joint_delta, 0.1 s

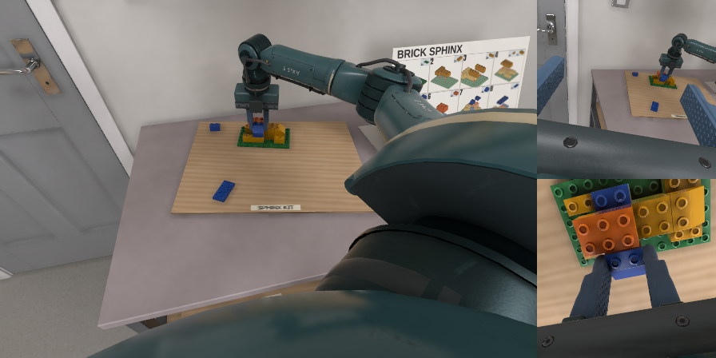R joints 70 55 -67 68 -108 88 58, 546 -454 77, 8 -7 -99, -74 -68 -1, 30. L joints 31 40 42 142 -75 88 7, 310 242 435, 65 -76 -7, -76 -65 -5, 110. Torso joints 365. Base. Head -44 47. Camera 87 -55 493, 50 -47 -73, -69 -72 0

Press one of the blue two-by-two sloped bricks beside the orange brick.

R499497499498499499501491 L500500500500500500501500 B500500500 E500500
